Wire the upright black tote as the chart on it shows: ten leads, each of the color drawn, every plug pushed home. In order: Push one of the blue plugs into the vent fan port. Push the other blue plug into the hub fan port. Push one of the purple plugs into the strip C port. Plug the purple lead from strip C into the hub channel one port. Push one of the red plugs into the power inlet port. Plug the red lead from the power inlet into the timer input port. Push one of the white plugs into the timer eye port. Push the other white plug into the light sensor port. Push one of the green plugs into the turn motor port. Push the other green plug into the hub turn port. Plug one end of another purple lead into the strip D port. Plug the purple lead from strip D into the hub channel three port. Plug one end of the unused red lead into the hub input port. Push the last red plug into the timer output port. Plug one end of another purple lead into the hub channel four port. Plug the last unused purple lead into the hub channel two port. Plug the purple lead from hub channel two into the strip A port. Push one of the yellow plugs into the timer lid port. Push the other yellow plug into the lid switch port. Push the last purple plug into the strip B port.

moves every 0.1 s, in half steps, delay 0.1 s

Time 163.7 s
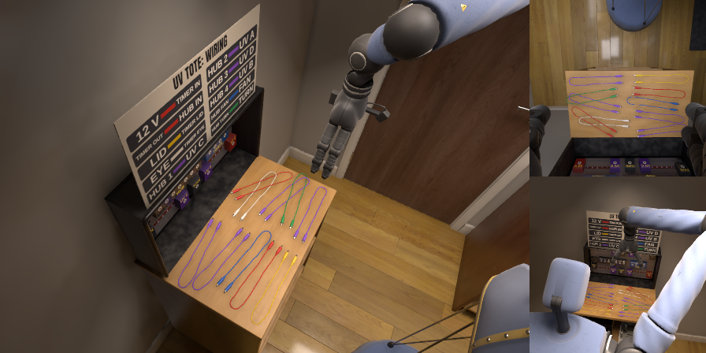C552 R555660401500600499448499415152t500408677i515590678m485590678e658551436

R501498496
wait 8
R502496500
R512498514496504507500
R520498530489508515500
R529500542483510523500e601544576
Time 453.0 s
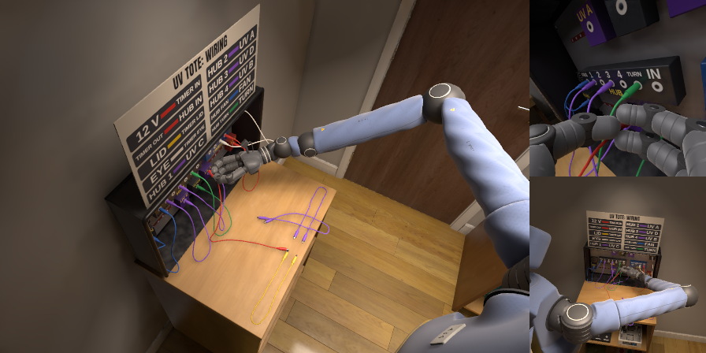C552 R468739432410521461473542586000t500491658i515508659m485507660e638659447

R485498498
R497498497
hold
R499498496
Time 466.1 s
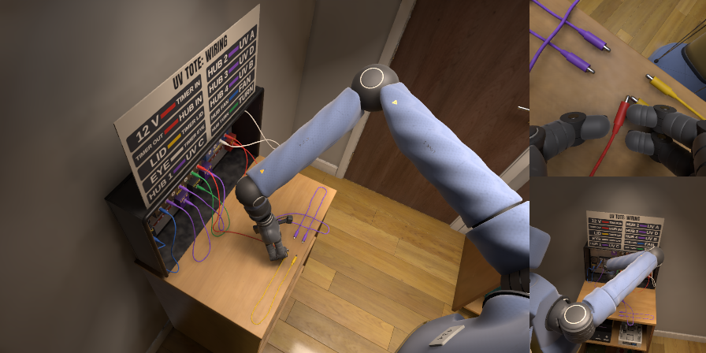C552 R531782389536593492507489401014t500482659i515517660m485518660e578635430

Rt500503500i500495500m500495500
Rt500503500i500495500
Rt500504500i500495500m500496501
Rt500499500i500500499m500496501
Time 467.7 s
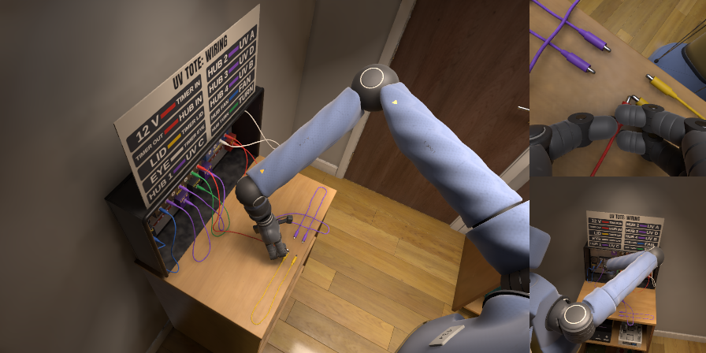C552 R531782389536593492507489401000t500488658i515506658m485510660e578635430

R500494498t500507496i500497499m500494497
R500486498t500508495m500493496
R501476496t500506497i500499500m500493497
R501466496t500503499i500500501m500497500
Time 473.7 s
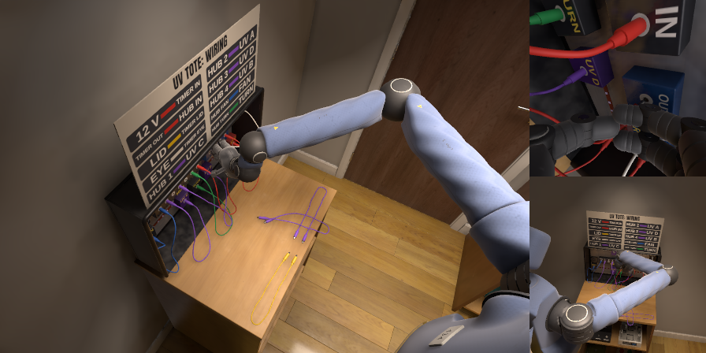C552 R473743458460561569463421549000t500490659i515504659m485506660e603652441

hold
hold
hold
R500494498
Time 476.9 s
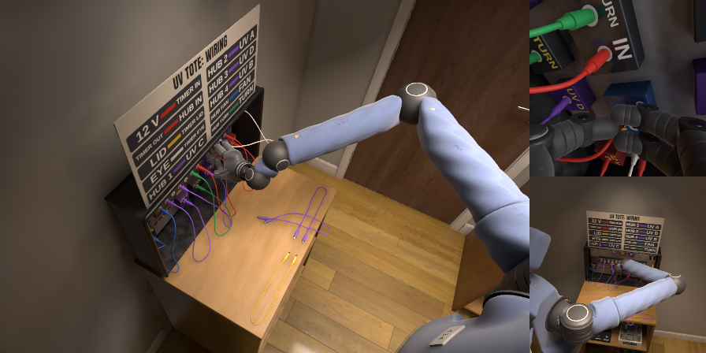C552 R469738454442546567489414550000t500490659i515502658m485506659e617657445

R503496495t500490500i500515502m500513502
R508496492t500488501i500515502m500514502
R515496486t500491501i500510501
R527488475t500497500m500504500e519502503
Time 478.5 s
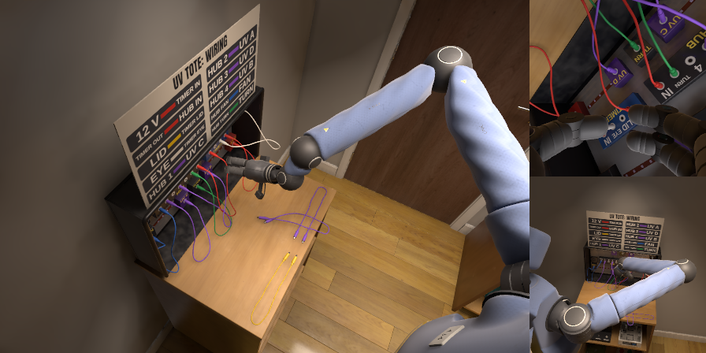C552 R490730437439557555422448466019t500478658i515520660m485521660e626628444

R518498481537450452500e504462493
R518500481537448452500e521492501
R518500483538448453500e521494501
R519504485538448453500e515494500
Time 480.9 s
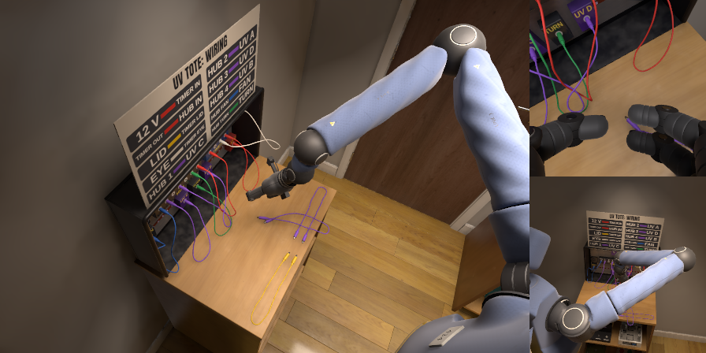C552 R512741417466589529583515553019t500478658i515520660m485521660e623611440

R511506487510466481500
R511502485508470484500
R511502487509474485500
R511504487509474485500
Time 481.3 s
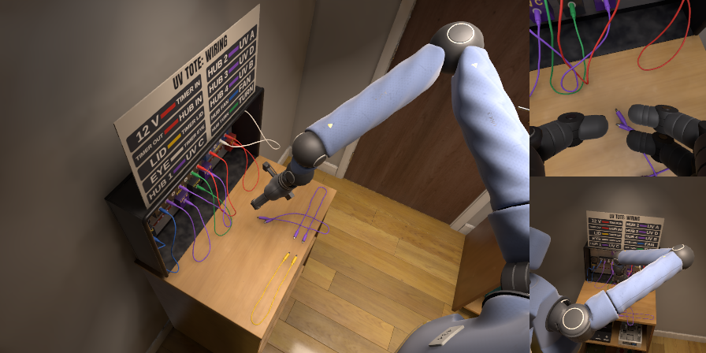C552 R515742415470591528569500572019t500478658i515520660m485521660e621609439

R509504487507474486500
R511504487507474488500
R512504489505478488500e495492497
R508502490502486493500
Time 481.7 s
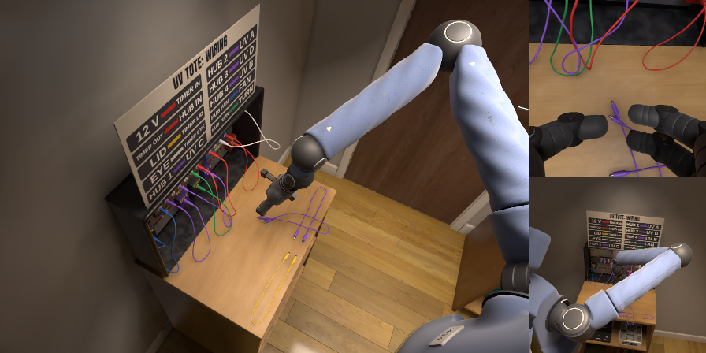C552 R517744413473592528554490584019t500478658i515520660m485521660e618607438

hold
hold
R500498498
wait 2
R502516500500490498500e518540516
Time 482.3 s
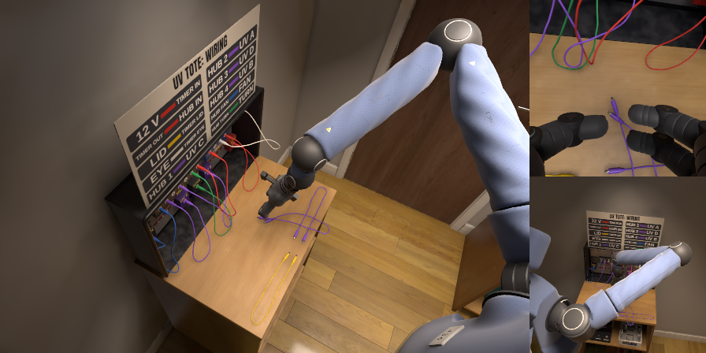C552 R518744413474593527550489586019t500479658i515520660m485521660e617606438

R502536501500478498500e538574530
R506556507499462496500e551580531
R505564511500448498500e562566526
R505570511498440500500
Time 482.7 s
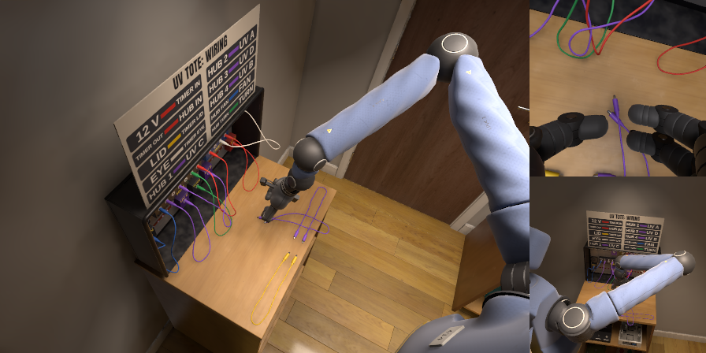C552 R519754414472593521531488594019t500478658i515520660m485521660e623617442

R506572509499436502500
R506574509499444504500
R506572509501456504500e525542508
R504560507500476502500e494514501
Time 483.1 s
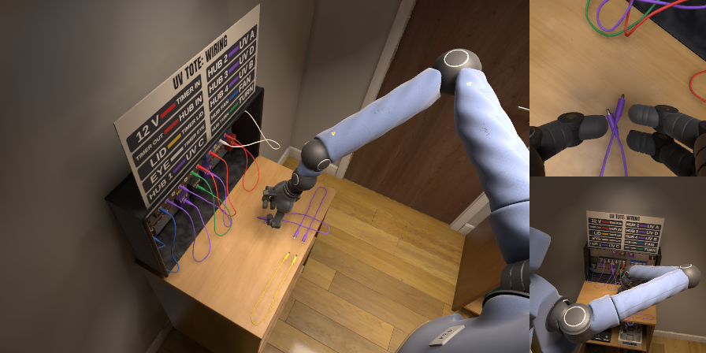C552 R520770416465593507490488599019t500479658i515520660m485521660e634630446

R501542504500492502500e483494498
R500522500e489496499
hold
hold
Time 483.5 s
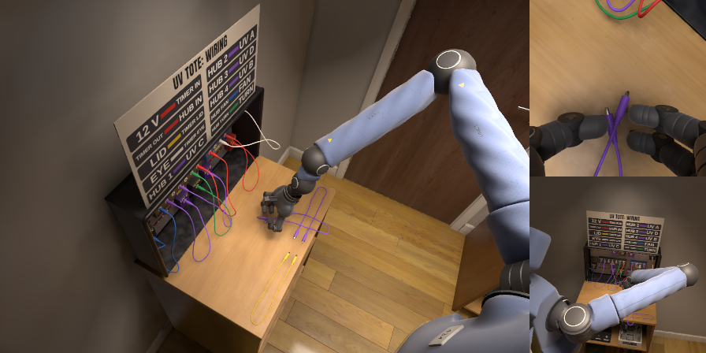C552 R520778417464593505483488598019t500479658i515520660m485521660e631630445

hold
R479498499500498500500e481500499
R459498502499496502500e464494495
R459498502e468496496
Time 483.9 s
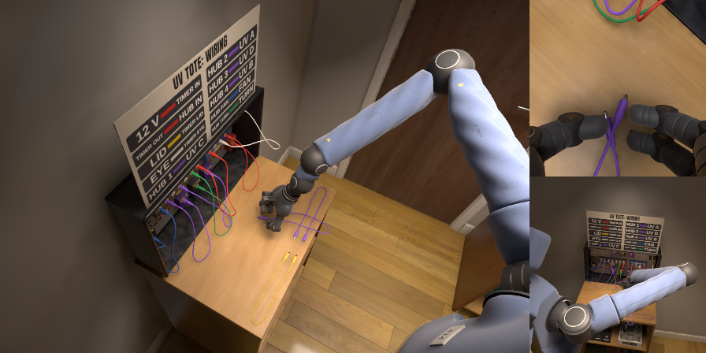C552 R517778418463593504482488598019t500479658i515520660m485521660e629630445

R475496500
R489496499
hold
hold
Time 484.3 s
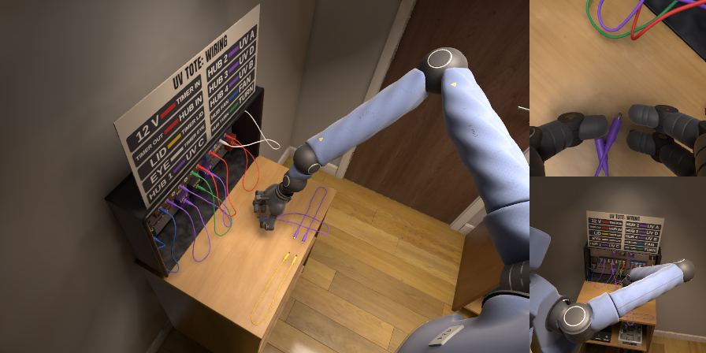C552 R512778418462593504481489598019t500479658i515520660m485521660e624629444

hold
hold
R500500498
R501504498501502498500
R501508498
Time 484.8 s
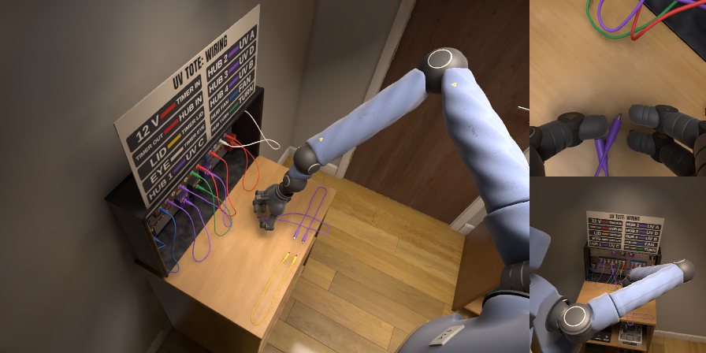C552 R512778418462593504481489598019t500479658i515520660m485521660e624629444

R499508496500502500500
R500508498
R501506498
R501508498
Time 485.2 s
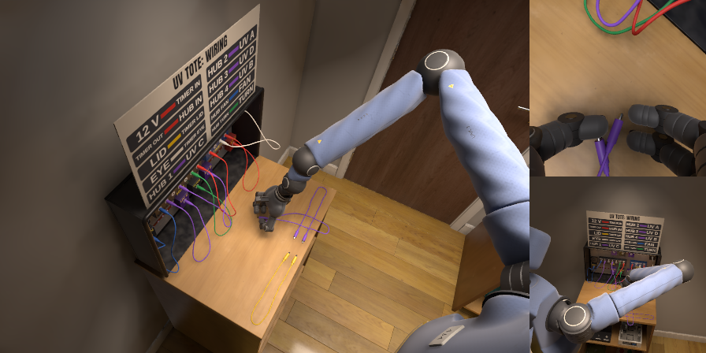C552 R512781418463593504483489598019t500479658i515520660m485521660e623630444

R499508496
R500508498
R500508498
R501496498m500500501
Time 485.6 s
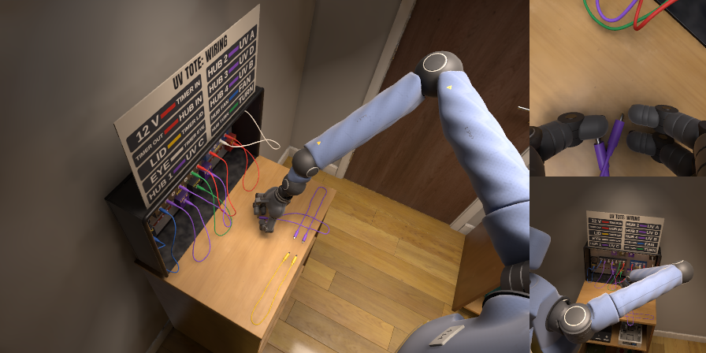C552 R512782418463593504483488598019t500479658i515520660m485520659e622632445

Rm500500502
hold
R499498496
R499498496
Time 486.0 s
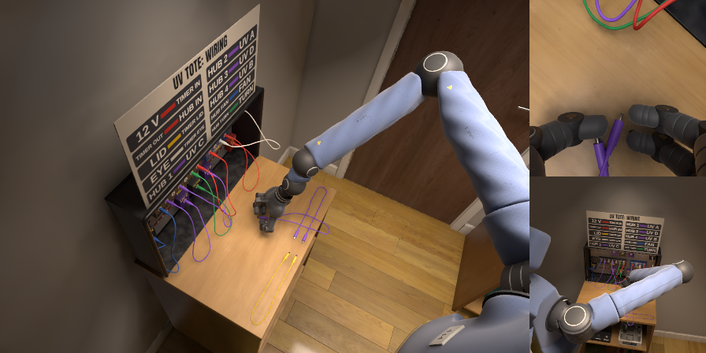C552 R513782418463593504483488598019t500478658i515520660m485520660e623632445

hold
Rt500505500i500495500m500495500
hold
Ri500495500m500495500
Rt500503500i500495500m500495500
Rt500503500i500495499m500495500
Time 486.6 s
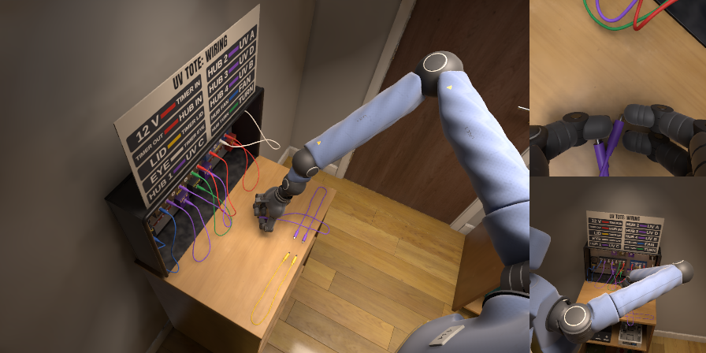C552 R513782418463593504482488598010t500483658i515515660m485516660e623632445

Rt500503500i500495500
Rt500504500i500495500m500496501
Rt500504500i500495500m500496501
Rt500499500i500499500m500500501
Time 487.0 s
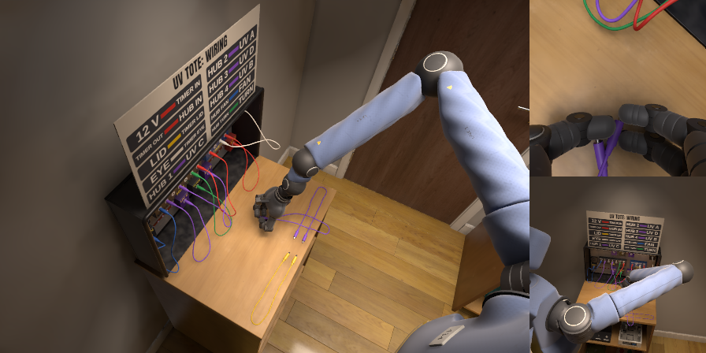C552 R513782418463593504482489598002t500486659i515510660m485512659e623632445

Rt500502498i500499499m500498499
Rt500504496i500498497m500496497
Rt500506496i500496497m500495497
hold
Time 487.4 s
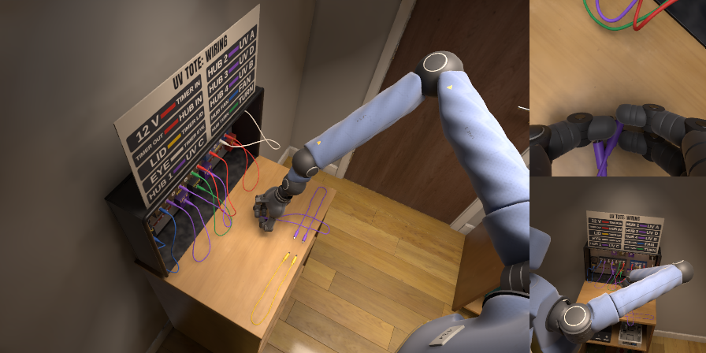C552 R513782418463593504482489598000t500487658i515507658m485511659e622631445

Rt500506497i500497499m500494497
hold
Rt500504498i500500501m500494498
Rt500503499i500501501m500495498
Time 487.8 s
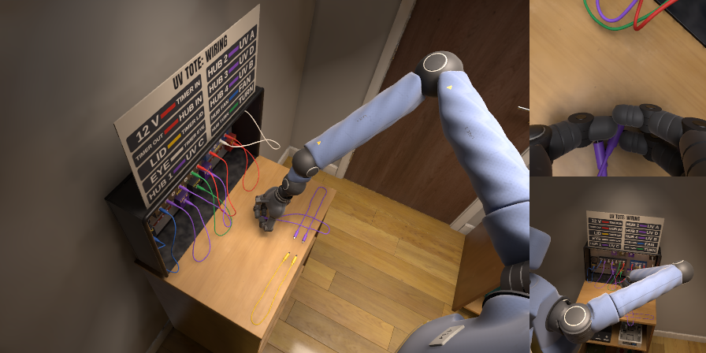C552 R513782418463593504482489598000t500488658i515504657m485512659e622632445

hold
Rt500504498m500494498
Ri500499500
Rt500505497i500499499m500493497
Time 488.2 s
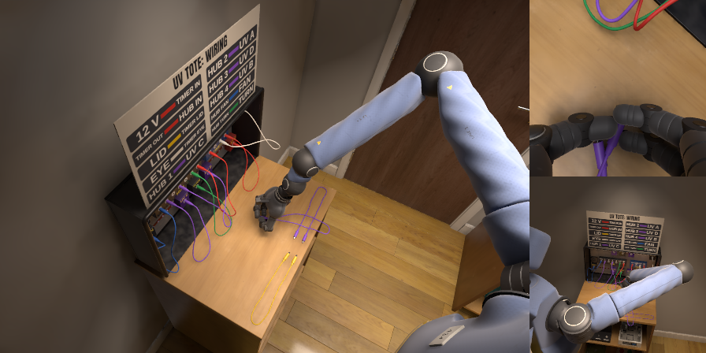C552 R513782418463593504483489598000t500488658i515504658m485512659e623632445

R500496498
R498490499t500506497i500498499m500492497
R491482498t500505498i500499500m500493497
R477478498t500503499i500501501m500495498
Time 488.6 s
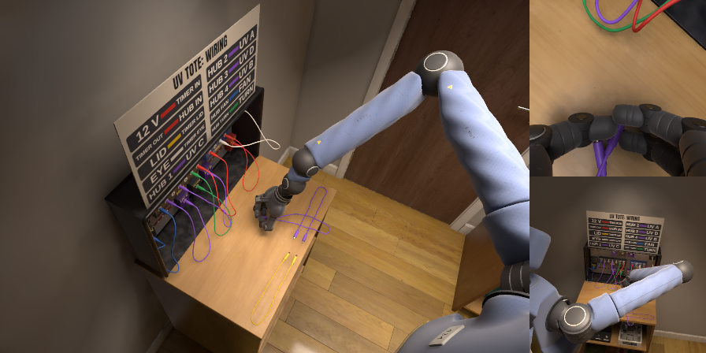C552 R512781418463593504483489598000t500489658i515503657m485511660e623631445

R465482499t500501499i500502501
R459496500
R463508501
R476514502t500502499
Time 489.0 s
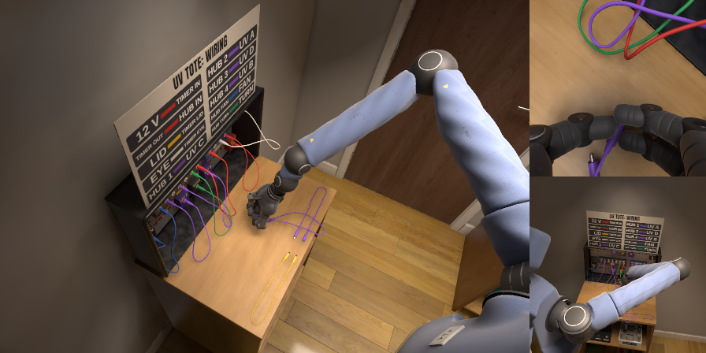C552 R505779419463593504482489598000t500488658i515505658m485511660e618630443

R487510499
R496504499
hold
hold
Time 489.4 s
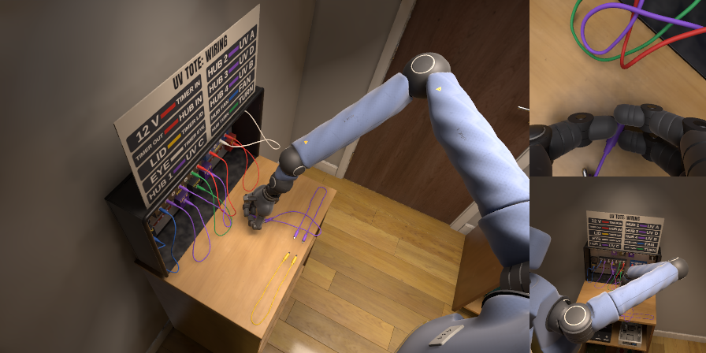C552 R502782419463593504483489598000t500488658i515505658m485511660e614632443

hold
hold
hold
R500496498
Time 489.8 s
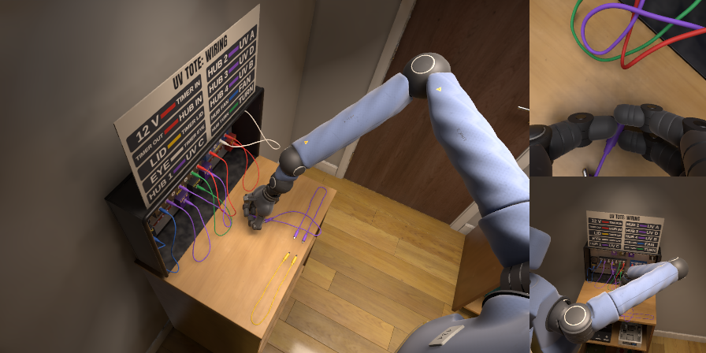C552 R502782419463593504483489598000t500488658i515505658m485511660e614632443

hold
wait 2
Rt500501500m500498499
Rt500499500m500501500
Rt500498500i500502500m500502500
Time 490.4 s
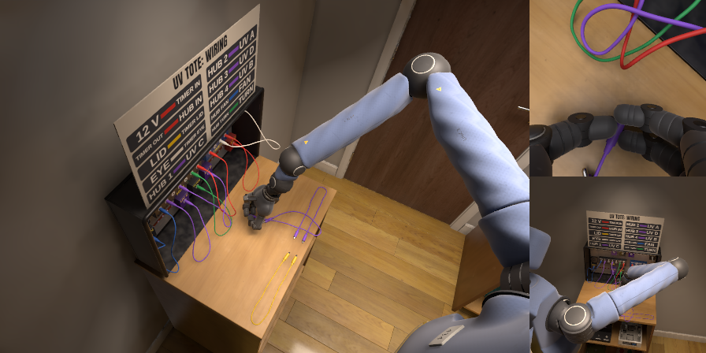C552 R502782419463593504483489598000t500488658i515505658m485511660e614632443

Rt500497500i500504500m500503500
Rt500496500i500505500m500504500
Rt500492500i500512501m500508500
Rt500494500i500511501m500506500
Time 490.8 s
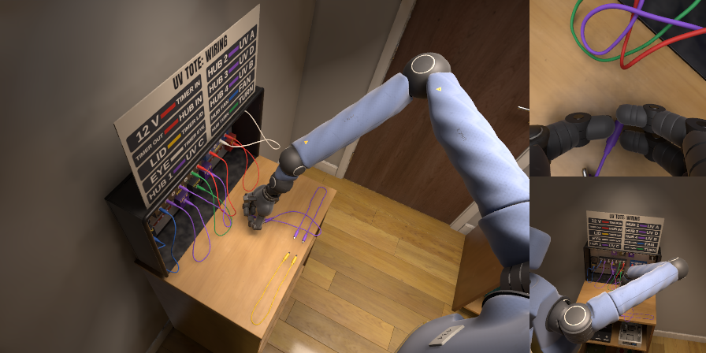C552 R502782419463593504483489598004t500485659i515508658m485514660e614632443

Ri500509501
Ri500504501
hold
hold
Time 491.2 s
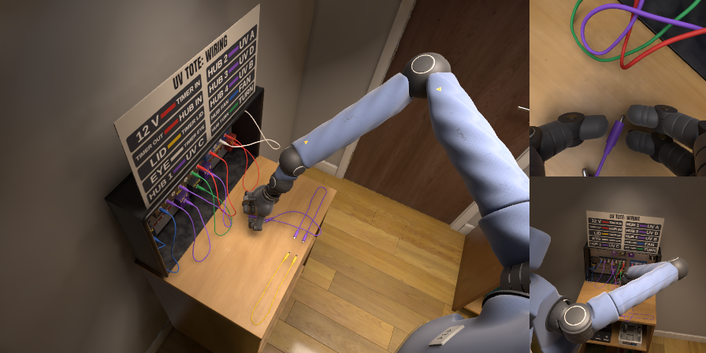C552 R502782419463593504483489598018t500479659i515519659m485520660e614632443

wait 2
R501496498
R501490498
R500482498
R509480496
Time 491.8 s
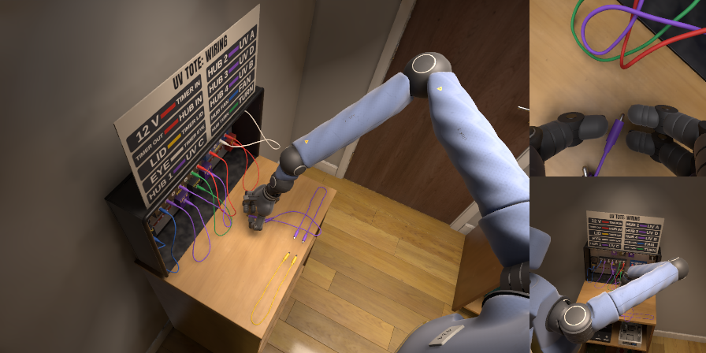C552 R502781419463593504483489598019t500478659i515519660m485520660e615632443

R525484492
R529490493
R521492493
R509494496
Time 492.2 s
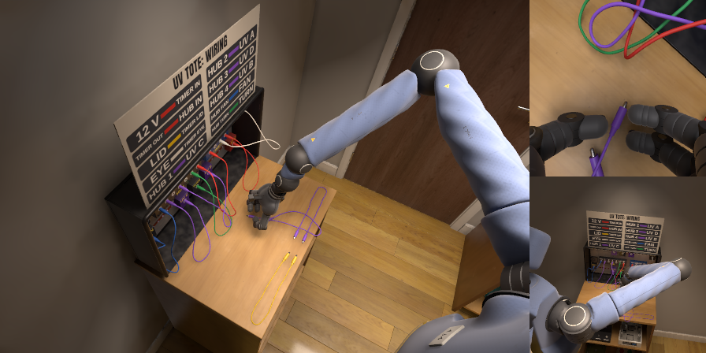C552 R507778419463593504483488598019t500478659i515519660m485520660e619630444

hold
hold
R501500498502502500500
R501502498502508500500
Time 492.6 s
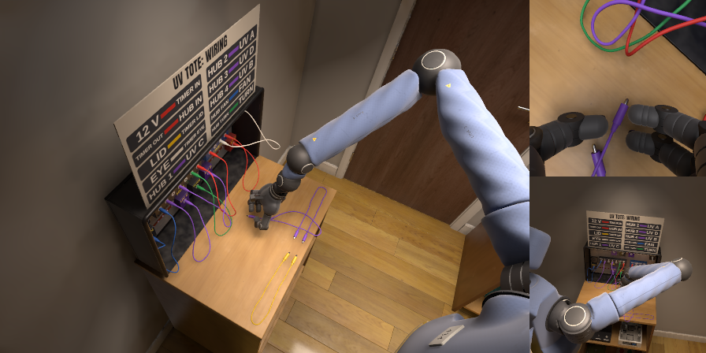C552 R508778418463593504483488598019t500478659i515519660m485520660e620630444

R501506496500514500500
R501508496500514500500e487512499
R501510498e492510500
R500508498e496510501
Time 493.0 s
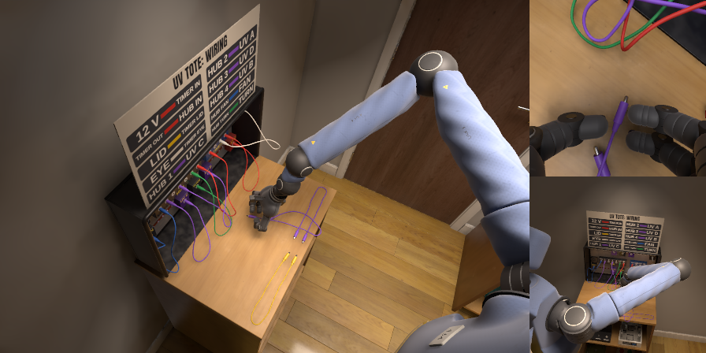C552 R508780418464593508491488599019t500478659i515519660m485520660e618631444

R501508498e494510500
R501508498e498508500
R500506498e500514502
R500506498500502500500e496514501
